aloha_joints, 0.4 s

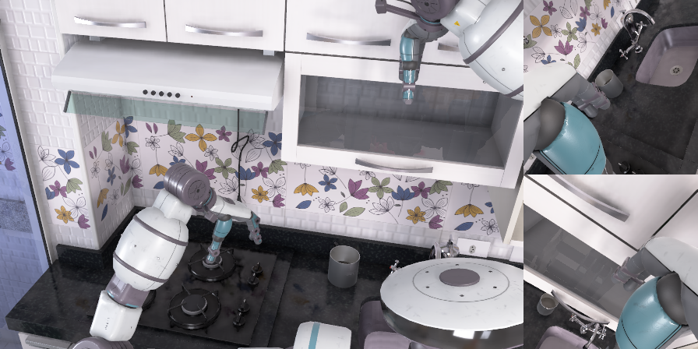R joints 161 13 -80 70 -77 109 -119, 502 85 872, 0 0 -100, 100 0 0, 119, tips 21 -14 152, 30 130 154, 6 130 155. L joints 26 71 35 123 103 -102 -4, 428 457 420, 0 0 -100, -78 63 0, 119, tips 21 14 152, 30 -130 154, 6 -130 154. Torso joints 529. Camera -618 158 1265, 85 18 -50, 22 -97 1
[0.459, 1.238, 0.609, 2.145, 1.796, -1.778, -0.078, 1.00, 0.021, 0.014, 0.152, 0.030, -0.130, 0.154, 0.006, -0.130, 0.154, 2.817, 0.224, -1.393, 1.224, -1.338, 1.908, -2.072, 1.00, 0.021, -0.014, 0.152, 0.030, 0.130, 0.154, 0.006, 0.130, 0.155, 0.529]

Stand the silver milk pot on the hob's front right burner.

[0.458, 1.214, 0.374, 2.136, 1.712, -1.611, -0.227, 1.00, 0.021, 0.014, 0.152, 0.030, -0.130, 0.154, 0.006, -0.130, 0.154, 2.816, 0.223, -1.394, 1.223, -1.338, 1.908, -2.072, 1.00, 0.021, -0.014, 0.152, 0.030, 0.130, 0.154, 0.006, 0.130, 0.155, 0.529]
